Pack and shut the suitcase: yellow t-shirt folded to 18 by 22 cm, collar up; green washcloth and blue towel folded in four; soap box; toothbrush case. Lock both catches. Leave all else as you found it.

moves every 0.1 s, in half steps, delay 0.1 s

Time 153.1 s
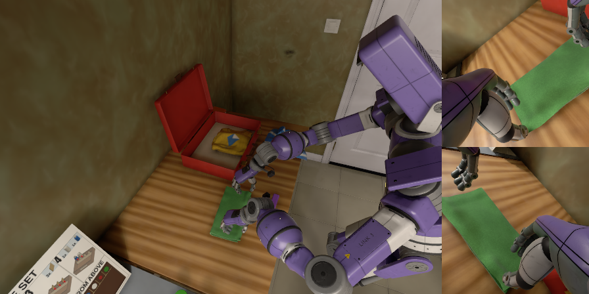C542 R520731433511599500401511493037t515521624i521572625m504573625r488573621e604685472 L507732386509600496592490461036t515479624i521428625m504428625r488427621e558666311

R514464503 L508478499503528501500
R518462506501500502500 L509478501503532501500
R522462510499500503500 L509478501503532501500
R527462512e515490530 L511478504503534501500e498476486
R534460518 L512478503503536501500
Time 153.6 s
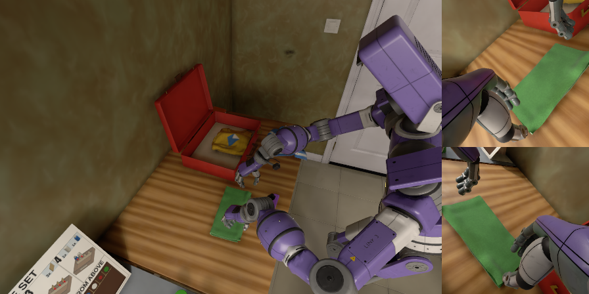C542 R525720435508600500401508493037t515521624i521572625m504573625r488573621e607684477 L510725386507600496576492436036t515479624i521428625m504428625r488427621e559661306

R538460523501500502500 L515478504503538501500
R546462530501502502500 L518480506503538501500
R553462536499502503500 L518482507503540501500
R557466541499500503500 L519484509503540501500
R562468548 L519484509503540501500
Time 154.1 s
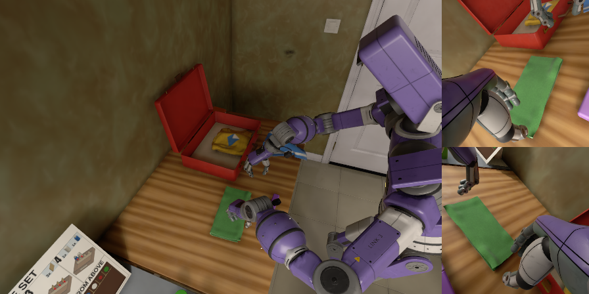C542 R537710443505600500400505494037t515521624i521572625m504573625r488573621e616682488 L514720388504600496549495413036t515479624i521428625m504428625r488427621e559657304

R567472550501500502500 L519486509503538501500
R569474555 L520488511503538501500
R573478558500500500500 L523490512503538501500
R574480562498500501500 L523492512503536501500
R574486562 L521494513502532499500
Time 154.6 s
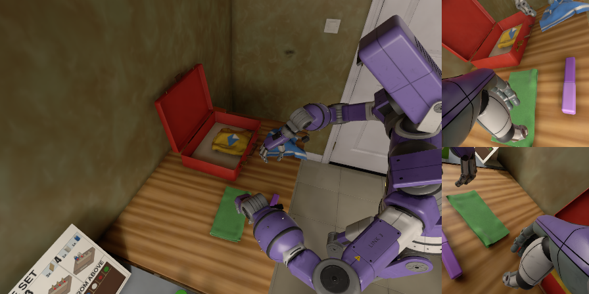C542 R553704456503600500400503494037t515521624i521572625m504573625r488573621e636677502 L519717390502600498521497402036t515479624i521428625m504428625r488427621e558657305

R572488562501502502500e597444550 L521494513502532499500
R571490563 L521496513503530501500
R571492563 L520498511503528501500
R569496560498500501500 L520498511502526499500
R567496560 L518498512500524500500
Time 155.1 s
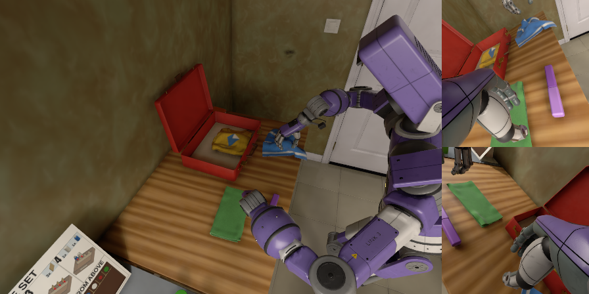C542 R571701472502600500400502495037t515521624i521572625m504573625r488573621e662659513 L524716393501600499494499400036t515479624i521428625m504428625r488427621e556658308

R564498558 L518498512501522502500e491498510
R560498555501500502500 L517500510501520502500e493498509
R538498534 L511500506502514499500e496500506
hold
hold
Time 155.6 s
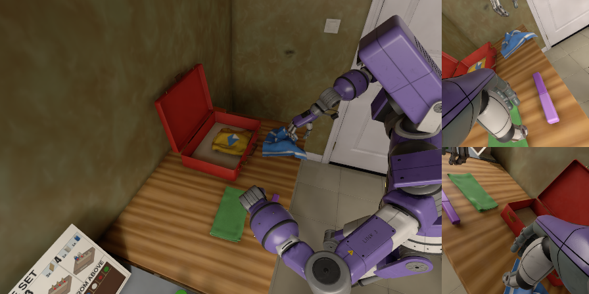C542 R585701483500600500400500494037t515521624i521572625m504573625r488573621e674630514 L528716396500600500478500403036t515479624i521428625m504428625r488427621e555658310

hold
R501500502
hold
B503498500
B513492500
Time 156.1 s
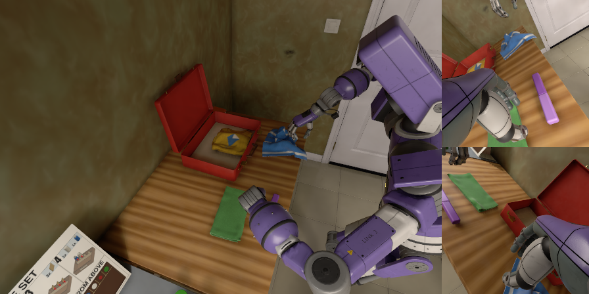C542 R585701484500600500400500495037t515521624i521572625m504573625r488573621e674630514 L528716396501600500478500403036t515479624i521428625m504428625r488427621e555658310

B526484500
B539477500
B548471500
B552469500
B551469500
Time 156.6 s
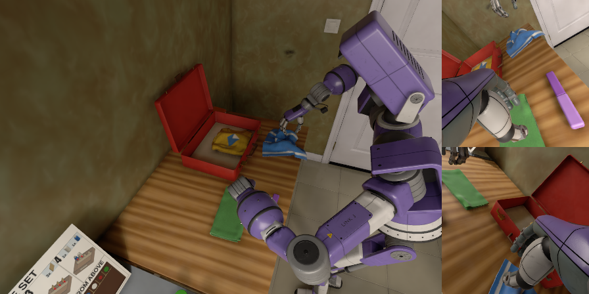C542 R572701499500600500400500495037t515521624i521572625m504573625r488573621e660630532 L516716412501600500478500403036t515479624i521428625m504428625r488427621e541658328

B547472500
B538477500
B525485500
R506496493500500500500 B511493500
R506496493
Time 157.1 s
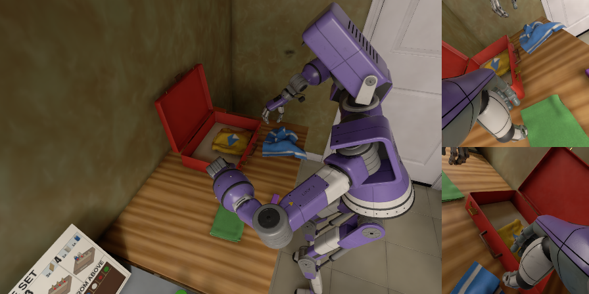C542 R557701518501600500400501495037t515521624i521572625m504573625r488573621e648630548 L501716430501600500478500403036t515479624i521428625m504428625r488427621e528658344

hold
hold
hold
hold
hold
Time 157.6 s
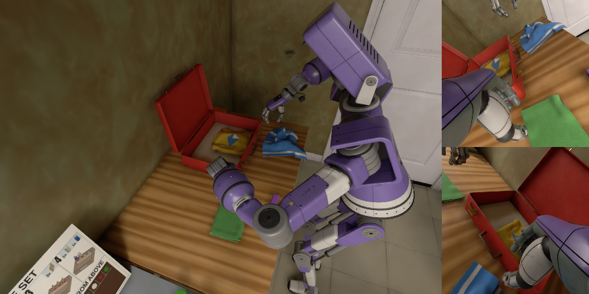C542 R558701517501600500400501495037t515521624i521572625m504573625r488573621e648630548 L502716429501600500478500403036t515479624i521428625m504428625r488427621e529658343

hold
L502508488t500505500i500495500m500495500r500495500
L503516477500502500500t500508500i500492500m500492500r500492500
L506522469502502499500t500507500
L506522467502502499500
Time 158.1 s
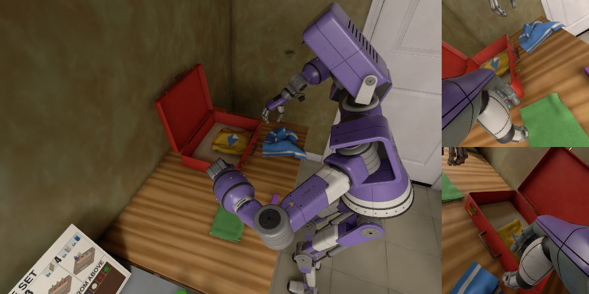C542 R558701517501600500400501495037t515521624i521572625m504573625r488573621e648630548 L502718426501600501477501403050t515486624i521421625m504421625r488420621e531658341

L506526467502502499500
L506530467
L506536467502504499500
L504538470
L504542474503504501500
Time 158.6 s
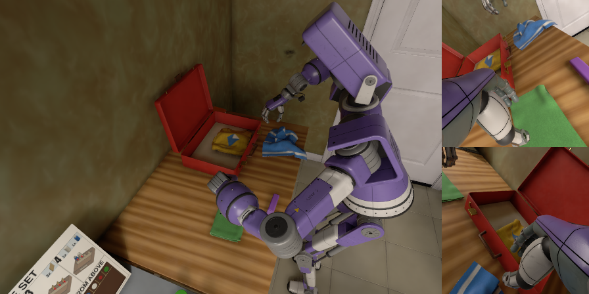C542 R558701517501600500400501495037t515521624i521572625m504573625r488573621e648630548 L504726418501600502474502403052t515487624i521420625m504420625r488419621e535660336

L505544481
L503544488500504500500
L501544493
L499544498500502500500
L500542500
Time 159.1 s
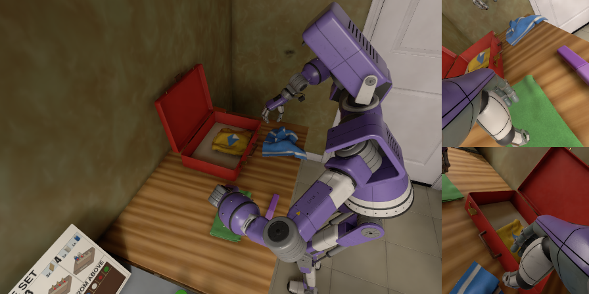C542 R558701517501600500400501495037t515521624i521572625m504573625r488573621e648630548 L504737414501600503472503404052t515487624i521420625m504420625r488419621e536665337

L500538500
L500536500e498512512
L500532500e498510510
L500530500e499510509
hold
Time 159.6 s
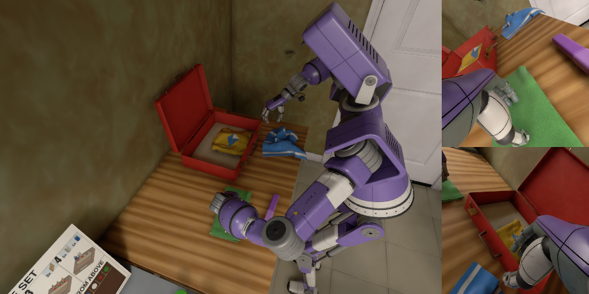C542 R558701517501600500400501495037t515521624i521572625m504573625r488573621e648630548 L504746414501600503472503404052t515487624i521420625m504420625r488419621e536668340

L502508499
hold
hold
Lt500496500i500503500m500502500r500503500
L500506500498500501500t500494500i500505500m500505500r500505500
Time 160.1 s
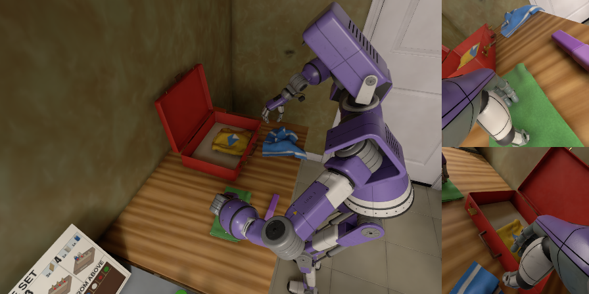C542 R558701517501600500400501495037t515521624i521572625m504573625r488573621e648630548 L504747414501600503472503404051t515487624i521420625m504420625r488420621e536668340

hold
Li500505500m500504500r500504500
Lt500495500i500505500m500504500r500504500
Li500505500m500504500r500504500
Lt500495500i500505500m500504500r500504500
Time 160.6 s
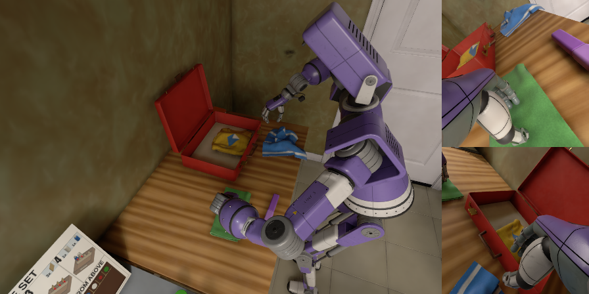C542 R558701517501600500400501495037t515521624i521572625m504573625r488573621e648630548 L504747414500600502472502404042t515483625i521427626m504426625r488427621e536668340

Lt500495500i500505500m500504500r500504500
Lt500494500i500506500m500504501r500504500
Li500506500m500504501r500504500
Lt500493500i500506500m500505500r500504500
Li500507500m500506500r500504500
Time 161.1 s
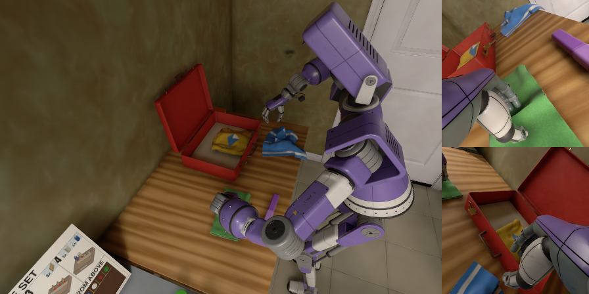C542 R558701517501600500400501495037t515521624i521572625m504573625r488573621e648630548 L504747415500600502472502404032t515480625i521433626m504432626r488433621e536668340

Lt500493500i500507500m500506500r500504500
Lt501492500i500507500m500505500r500504500
Lt501492499i500508499m500506499r500504500
Lt501491499i500508499m500506500r500504500
Lt501492499i500508499r500504500
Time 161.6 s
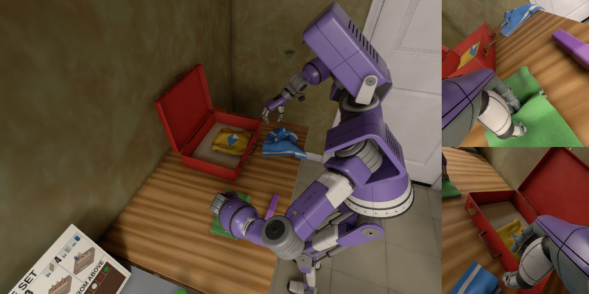C542 R558701517501600500400501495037t515521624i521572625m504573625r488573621e648630548 L504747415500600502472502404017t514474625i521442626m504440625r488440621e536668340

Lt501498500i500507500m500505500r500504500
Li500503499m500506499r500504500
Lm500506499r500504500
Li499500498m500506499r500504500
Lt500497499m500506499r500504500
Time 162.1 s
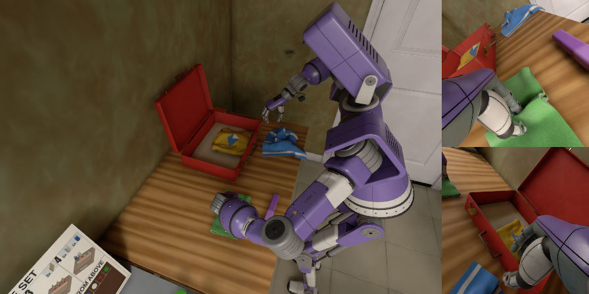C542 R558701517501600500400500495037t515521624i521572625m504573625r488573621e648630548 L504747415500600502472502404013t515475625i521447627m504445626r488446621e536668340

Li500499499m500506499r500504500
Lt501491498i500505499m500502499r500506500
Lt502482496i500511497m500504497
Lt503474493i499515495m500506496
Lt503474491i498515494m500507496
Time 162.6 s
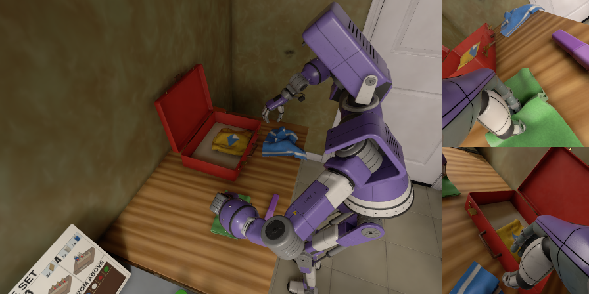C542 R558701517501600500400501495037t515521624i521572625m504573625r488573621e648630548 L504747415500600502472502404007t515470624i522447626m504447625r488452622e536668340

Lt503475491i498515494m501507497
Li499515494
hold
L501496497i499516494m500508497
L503480497499498498500t502475491
L501466497m500508497
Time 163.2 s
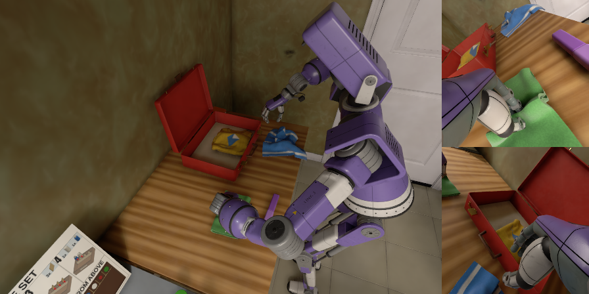C542 R558701517501600500400501495037t515521624i521572625m504573625r488573621e648630548 L504746414500600502472502404004t517469624i526450626m504448625r488453621e536667339

L500456500499496498500t500473491m501509497
L500450500
L500448500498496501500t501472490
L498444501500490500500i492513494m501509495
L499440503499480498500t501471490
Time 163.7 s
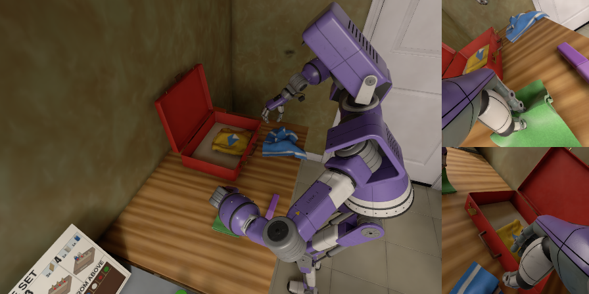C542 R558701517501600500400500495037t515521624i521572625m504573625r488573621e648630548 L504734414500600501476501403004t517469625i527451625m504450626r488453621e536661335

L498438505499472498500
L495432509498466501500t501472490
L495430513498464501500
L494432516497464499500e499466487
L495440519499462498500
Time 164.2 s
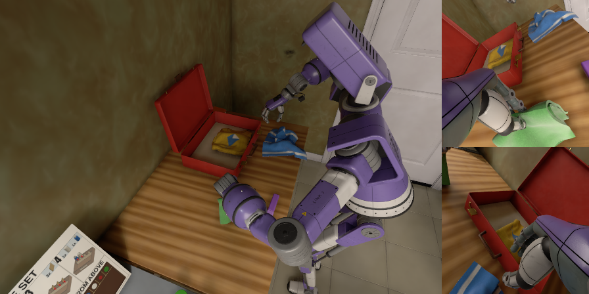C542 R558701517501600500400500495037t515521624i521572625m504573625r488573621e648630548 L503717416500600500503500400003t516468625i527451625m505449627r488453621e537653330

L496450521500462500500
L498454527500462500500
L498458531499464498500m500511495
L499462538500466500500
L500468541500468500500
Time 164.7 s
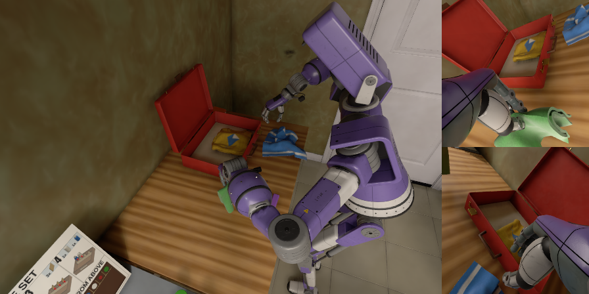C542 R558701517501600500400501495037t515521624i521572625m504573625r488573621e648630548 L502704423501600499535499406003t514468625i527452625m505448627r488453621e535651332

L501470543500470500500t504472490
L501474543500470500500
L500478541500472500500
L500482541500474500500
L500486541500478500500
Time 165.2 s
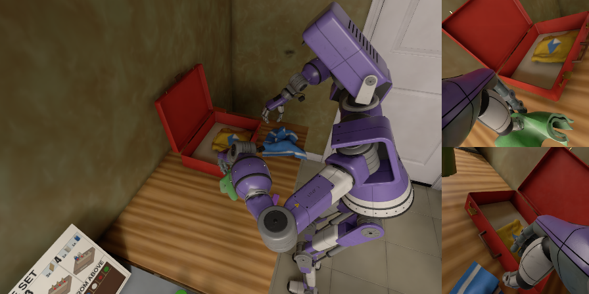C542 R558701517501600500400501495037t515521624i521572625m504573625r488573621e648630548 L502698434501600500558499418003t512468625i527452625m505448627r488453622e529654341

L502490540500480500500
L502494530500484500500e482502534
hold
hold
L502500499
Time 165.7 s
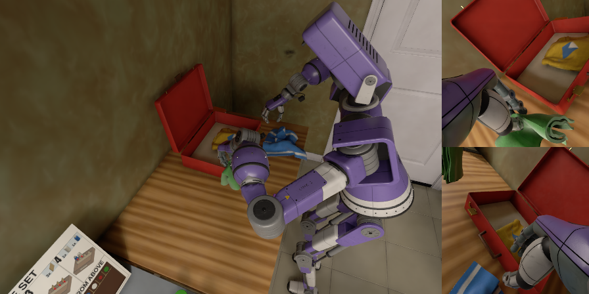C542 R558701517501600500400501495037t515521624i521572625m504573625r488573621e648630548 L503696441501600500568499427003t512468625i527452625m505448627r488452622e525655348

hold
hold
hold
hold
hold
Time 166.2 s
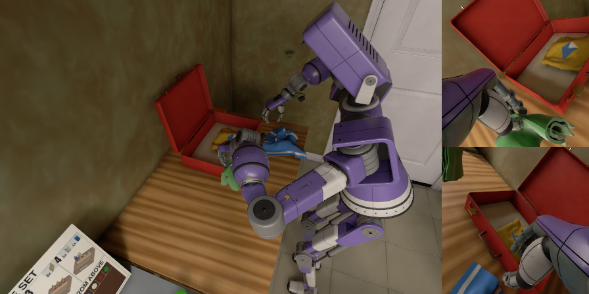C542 R558701517501600500400501495037t515521624i521572625m504573625r488573621e648630548 L503696441501600500568499427003t512468625i527452625m505448627r488452622e525655348

hold
hold
hold
hold
hold
